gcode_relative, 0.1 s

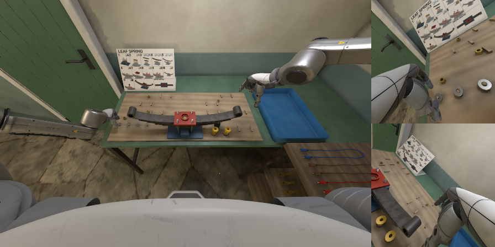R 570 -296 278, 0 0 -100, 94 34 0, 69, tips 9 -7 133, 16 109 135, 7 47 81, -11 43 71. L 585 433 49, 4 1 -100, -96 -29 -4, 19, tips 16 -26 122, 17 -76 124, 7 -47 81, -11 -43 72. Base. Head 0 55. Camera 128 0 692, 57 0 -82, 0 -100 0

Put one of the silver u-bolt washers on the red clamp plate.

T1 G91 G1 X-0.8 Y1.1 Z-0.7 A0.0 B0.0 C0.0 S69.3
T2 G91 G1 X0.9 Y1.2 Z0.1 A0.0 B0.0 C0.0 S19.2
